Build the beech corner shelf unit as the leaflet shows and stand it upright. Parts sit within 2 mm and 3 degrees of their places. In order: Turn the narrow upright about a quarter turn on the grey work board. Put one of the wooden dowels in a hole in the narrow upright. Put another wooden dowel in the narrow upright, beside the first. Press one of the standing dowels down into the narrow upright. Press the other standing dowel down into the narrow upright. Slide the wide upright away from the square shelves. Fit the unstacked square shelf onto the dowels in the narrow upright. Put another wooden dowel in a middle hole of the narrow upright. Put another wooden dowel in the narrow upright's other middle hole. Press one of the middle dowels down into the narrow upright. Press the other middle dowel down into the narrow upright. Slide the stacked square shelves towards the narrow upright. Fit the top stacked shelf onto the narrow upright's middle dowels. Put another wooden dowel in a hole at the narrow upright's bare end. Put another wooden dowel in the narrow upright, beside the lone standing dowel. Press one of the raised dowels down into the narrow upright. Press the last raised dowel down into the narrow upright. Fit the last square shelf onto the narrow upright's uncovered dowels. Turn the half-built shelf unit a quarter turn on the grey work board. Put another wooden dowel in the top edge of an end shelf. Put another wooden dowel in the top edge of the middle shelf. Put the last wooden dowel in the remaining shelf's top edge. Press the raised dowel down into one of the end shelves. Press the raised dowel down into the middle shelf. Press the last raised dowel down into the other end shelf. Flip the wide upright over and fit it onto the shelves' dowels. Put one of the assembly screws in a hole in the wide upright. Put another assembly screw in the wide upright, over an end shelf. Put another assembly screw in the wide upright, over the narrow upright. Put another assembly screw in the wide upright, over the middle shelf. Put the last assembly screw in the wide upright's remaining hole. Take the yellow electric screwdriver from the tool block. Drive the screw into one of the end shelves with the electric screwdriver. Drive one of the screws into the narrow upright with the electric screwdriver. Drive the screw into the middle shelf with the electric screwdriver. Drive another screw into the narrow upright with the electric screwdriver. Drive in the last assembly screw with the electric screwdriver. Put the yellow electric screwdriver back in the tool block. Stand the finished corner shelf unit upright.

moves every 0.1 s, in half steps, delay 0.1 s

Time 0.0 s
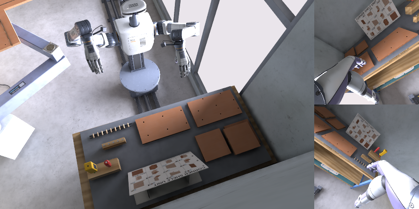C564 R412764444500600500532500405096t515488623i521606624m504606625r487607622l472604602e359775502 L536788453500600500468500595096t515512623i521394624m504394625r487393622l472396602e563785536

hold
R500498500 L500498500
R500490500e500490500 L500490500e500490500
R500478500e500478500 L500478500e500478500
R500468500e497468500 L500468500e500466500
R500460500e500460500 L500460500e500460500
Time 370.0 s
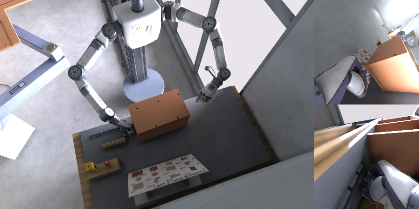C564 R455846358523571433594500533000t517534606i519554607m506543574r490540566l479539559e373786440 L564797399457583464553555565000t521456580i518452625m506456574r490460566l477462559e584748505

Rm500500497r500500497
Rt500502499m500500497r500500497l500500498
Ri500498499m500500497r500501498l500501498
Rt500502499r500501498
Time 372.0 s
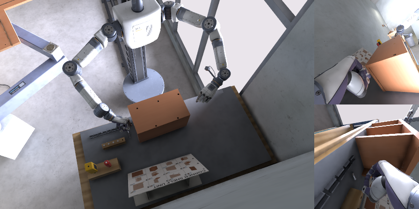C564 R450832359523571433594500533000t517538606i519551607m507543568r490541561l479540555e367779443 L564797399457583464553555565000t521456580i518452625m506456574r490460566l478462559e584748505

hold
hold
R504516501513500502500
R507534502524500502500t501499500i500502500m500500501r500500501l500500501
R511544500530498502500t500495500i499508500m500500502r500500502l500499502
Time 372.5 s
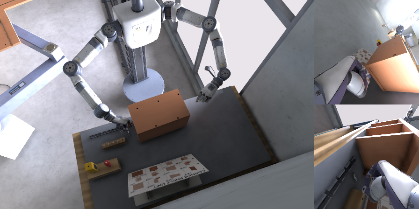C564 R451836360523576439594498533000t517539606i519551607m507543568r490541561l479540555e369780441 L564797399457583464553555565000t521456580i518452625m506456574r490460566l478462559e584748505

R508542500530498502500t500492502i498512500m500501504l500499504
R506526500518500502500t500493501r500500502
Rm500500502r500500502
R499500501m499500502r500500502
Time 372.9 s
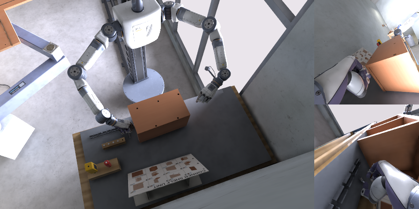C564 R452842360522584450594495533007t518531607i518563607m507544572r490541564l478539559e374783438 L564797399457583464553555565000t521456580i518452625m506456574r490460566l477462559e584748505

Rr500500502
R500502500
R501512499m500500501
R500522500
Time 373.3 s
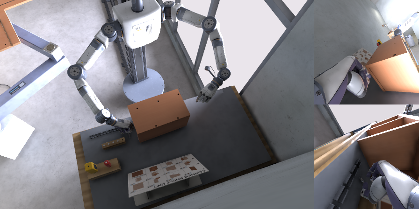C564 R452843360522584450594495533008t518531607i518563607m506544574r490541566l478539559e374783438 L564797399457583464553555565000t521456580i518452625m506456574r490460566l478462559e584748505

R500522500
R500518500
R500512500
R500510500
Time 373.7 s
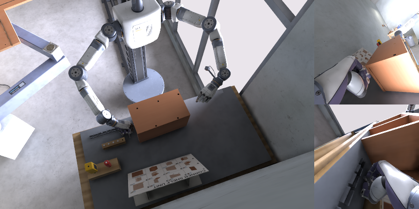C564 R452846360522584450594495533008t518531606i518563607m506544574r490541566l478539559e375785438 L564797399457583464553555565000t521456580i518452625m506456574r490460566l477462559e584748505

R500508500
hold
hold
Rt501504501i501495501
hold
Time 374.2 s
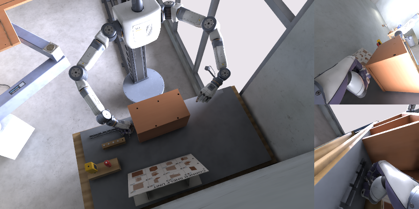C564 R452847360522584450594495533007t517531606i518563608m506544574r490541566l478539559e375785438 L564797399457583464553555565000t521456580i518452625m506456574r490460566l477462559e584748505

hold
Rt500503500i500494500
Rt500502500
Ri500494500
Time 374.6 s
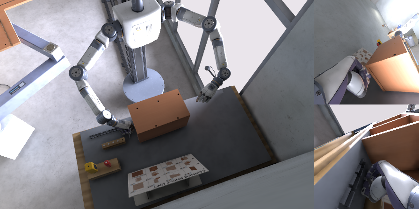C564 R453847361522583450594495533000t517536606i518558608m506544574r490541566l478539559e375785438 L564797399457583464553555565000t521456580i518452625m506456574r490460566l478462559e584748505

Rt501496500i501494500
Ri501494499
Rt500500499i500498498
Rt500504499i500498498m500500498r500500498l501500498
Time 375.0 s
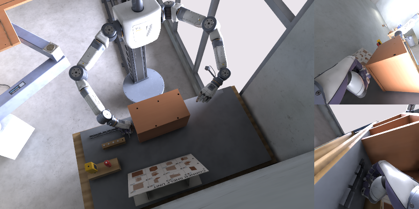C564 R453847361522583450594495533000t518533606i519553608m506544574r490541566l478539559e375785438 L564797399457583464553555565000t521456580i518452625m506456574r490460566l477462559e584748505

Rm500500497r500500497
R497506500l501500497
Rm500500497r500500497
R497500500i500498499m500500497r500500497l500500498
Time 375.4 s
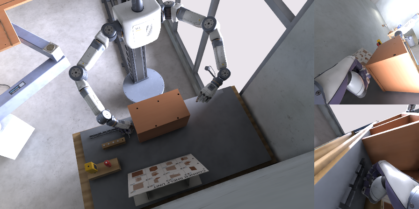C564 R452847360522583450594495533000t517536606i519554607m506544571r490541563l479539557e375785438 L564797399457583464553555565000t521456580i518452625m506456574r490460566l478462559e584748505

R499494499m500500497l500501498
R499488499
R500482500m500500498r499501498l500501499
R500480500m500500499r499501499
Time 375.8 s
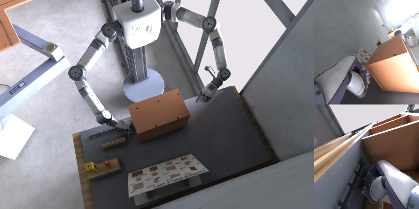C564 R452845360522584450594495533000t518536606i519554607m506544568r490541560l479540555e375784438 L564797399457583464553555565000t521456580i518452625m506456574r490460566l478462559e584748505

R500480500
R500480500t500502499
R500482500
Re499490499
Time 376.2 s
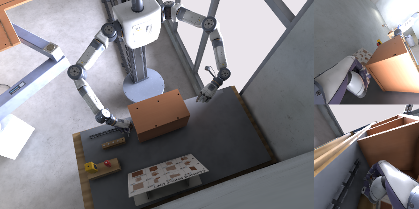C564 R452841360522584450594495533000t518536606i519554607m506544567r490541560l478540554e374783438 L564797399457583464553555565000t521456580i518452625m506456574r490460566l478462559e584748505

hold
hold
R500500500
R497496500
R487474501503500500500
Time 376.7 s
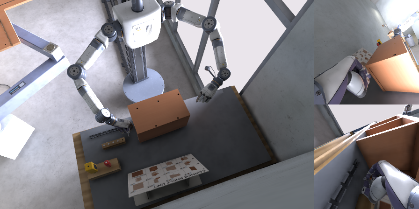C564 R452840360522584450594495533000t518536606i519554607m506544567r490541560l478540554e374782438 L564797399457583464553555565000t521456580i518452625m506456574r490460566l478462559e584748505

R476450501506502497500
R467434501507506496500
R469428500510508496500
R472420497518514493500
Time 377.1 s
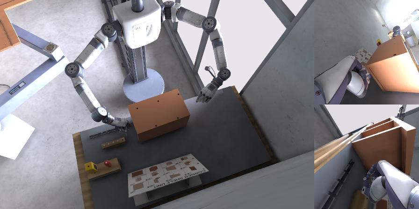C564 R447830361522585453595492530000t518536606i519554607m506544567r490541560l478540554e369777440 L564797399457583464553555565000t521456580i518452625m506456574r490460566l478462559e584748505

R480414494526518489500e493468501
R483406491533524488500
R489402489538528485500
R497400489544532482500
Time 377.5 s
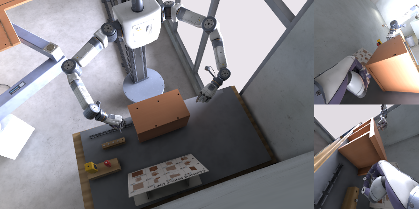C564 R443812360523592467597481513000t518536606i519554607m506544567r490541560l478540554e369771439 L564797399457583464553555565000t521456580i518452625m506456574r490460566l478462559e584748505

R504400487546534481500
R512404486548536481500
R517408483550536480500e527468479
R520412483550538480500e531464478
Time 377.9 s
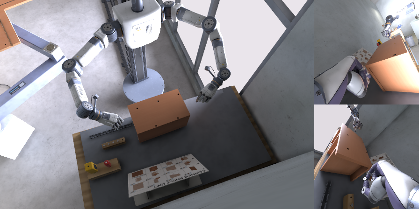C564 R444791358530595493593469480000t518536606i519554607m506544567r490541560l478540554e374765435 L564797399457583464553555565000t521456580i518452625m506456574r490460566l478462559e584748505

R527418485550538480500
R547436488550536480500
R569458491546534481500
R586484494541532482500
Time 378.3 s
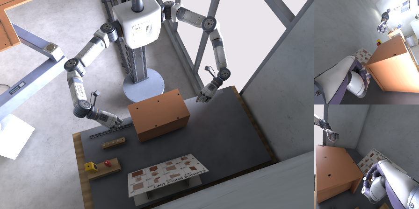C564 R452776356545588516579470446000t518536606i519554607m506544567r490541560l478540554e381761431 L564797399457583464553555565000t521456580i518452625m506456574r490460566l478462559e584748505

R595498497538528485500
R596506499534526486500e533500485
R599506499534526486500e536494485
R599506499534526486500e540496484
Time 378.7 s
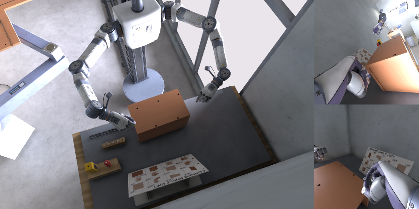C564 R473775356558577528563480425000t517536606i519554607m506544567r490541560l478540554e389760428 L564797399457583464553555565000t521456580i518452625m506456574r490460566l478462559e584748505

R596508499533526485500e541496482
R592514500531526486500
R583518500530522488500
R561530500521516490500
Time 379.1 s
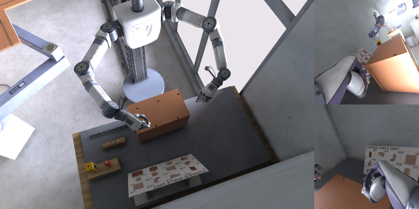C564 R493776357570563534547495412000t517536606i519554607m506544567r490541560l478540554e398760425 L564797399457583464553555565000t521456580i518452625m506456574r490460566l478462559e584748505

R537542501513510493500
R514548500506506497500
R503546500
R499528499
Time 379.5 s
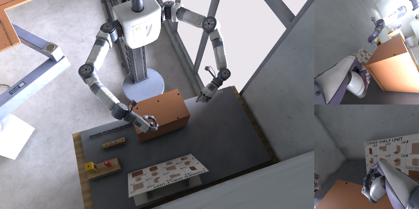C564 R500784357574557534541501409000t517536606i519554607m506544567r490541560l478540554e400765424 L564797399457583464553555565000t521456580i518452625m506456574r490460566l478462559e584748505

hold
hold
hold
R500504503
